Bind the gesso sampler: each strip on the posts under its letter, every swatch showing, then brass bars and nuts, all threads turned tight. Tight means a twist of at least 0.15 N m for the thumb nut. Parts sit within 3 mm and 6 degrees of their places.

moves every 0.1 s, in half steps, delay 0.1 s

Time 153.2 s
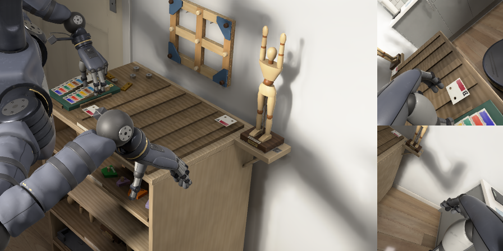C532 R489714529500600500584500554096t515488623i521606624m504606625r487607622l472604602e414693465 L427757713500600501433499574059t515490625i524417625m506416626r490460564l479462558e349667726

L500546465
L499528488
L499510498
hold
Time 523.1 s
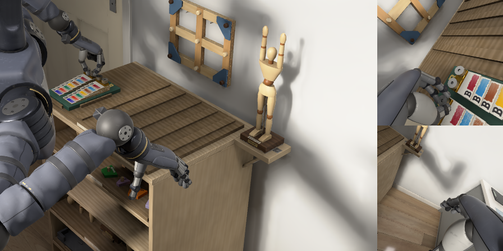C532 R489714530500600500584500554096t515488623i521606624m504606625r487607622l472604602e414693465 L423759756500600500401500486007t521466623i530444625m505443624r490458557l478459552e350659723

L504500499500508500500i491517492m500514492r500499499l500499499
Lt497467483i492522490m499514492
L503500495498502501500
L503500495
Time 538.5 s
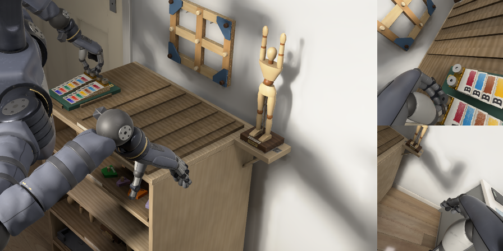C532 R489714530500600500584500554096t515488623i521606624m504606625r487607622l472604602e414693465 L423759757500600500400500493005t513463623i518435626m505451622r490457556l478459551e351658724

Lt503482493i502517495
Lt499500500i499500500m500501500
L504498491t499501500i498498500m500499500
Lt499502500i498497500m500497500
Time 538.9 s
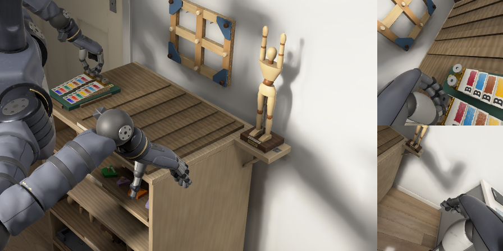C532 R489714530500600500584500554096t515488623i521606624m504606625r487607622l472604602e414693465 L423759757500600500400500494008t514465624i520434626m506451622r490457556l478459551e351658724

L504498493t499502499i499496499m500495500
Lt500509500i500493500m500485502r500501502l500501501
Lt501512500i501494499m500479503r500501504l501503503
Lt501512501i502499500m501475505l501502505
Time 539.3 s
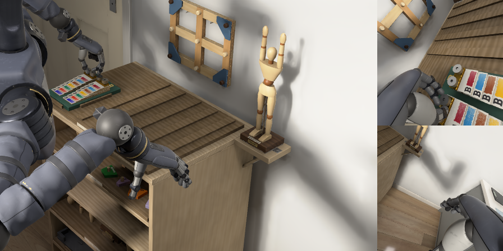C532 R489714530500600500584500554096t515488623i521606624m504606625r487607622l472604602e414693465 L423759756500600500400500494025t514473624i519427626m505439623r490458558l478460552e351658724

Lt501505501i502503500m501487503r500501506
Lt500500501i503503500m501499501l500500502
L498500501t500497500m500504500r500501505l500500502
L496500501i502501500r500500502
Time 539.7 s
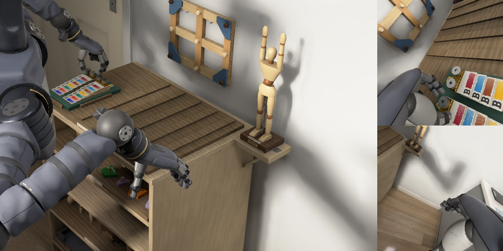C532 R489714530500600500584500554096t515488623i521606624m504606625r487607622l472604602e414693465 L424759756500600500400500494033t515477625i523430625m506429625r490460564l478461556e351658724

Lr500500502l501500502
hold
Ll500500502
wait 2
L500496500
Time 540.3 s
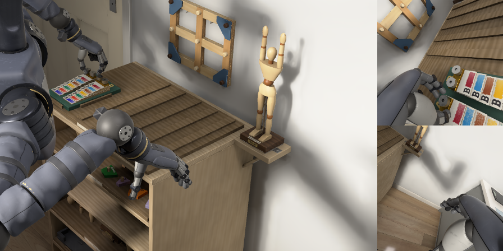C532 R489714530500600500584500554096t515488623i521606624m504606625r487607622l472604602e414693465 L423759756500600500400500494030t515476624i524431626m506430625r490460566l478461559e351658724

L500494500
L500492500
L500488500500496500500
L502486499500482500500
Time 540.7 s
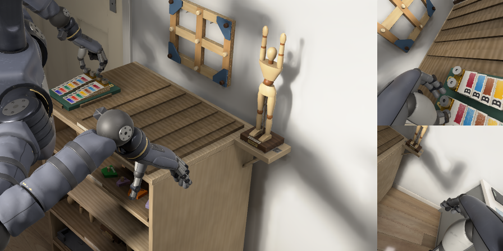C532 R489714530500600500584500554096t515488623i521606624m504606625r487607622l472604602e414693465 L423757756500600500400500493030t515476624i524431626m506430625r490460566l478461559e351657723

L501484498500468500500
L504486493500454500500
L509488489500444500500
L514492485500436500500
